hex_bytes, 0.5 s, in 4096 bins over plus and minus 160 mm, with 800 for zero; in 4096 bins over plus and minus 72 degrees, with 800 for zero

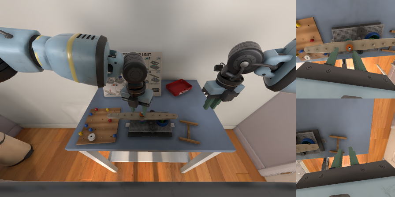R 262 326 269, 0 100 0, 99 0 11, 21. L -42 354 265, -1 100 0, 94 1 -33, 44. Base. Head 0 46. Camera 488, 0 72 69, 100 0 0

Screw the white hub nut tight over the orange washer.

800800800800800800D005223FF8A07FD8075BE983800800800800800
